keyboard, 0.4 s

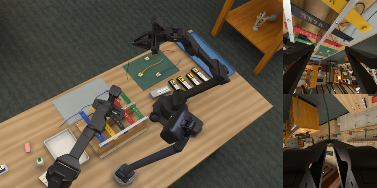R 133 1031 999, -91 42 6, -7 0 -100, 11. L 68 1348 846, 23 81 54, -92 0 39, 66. Camera 2343, 13 81 57, 99 -15 0

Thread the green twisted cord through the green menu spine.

R> d3 f4 s4 q1 x2
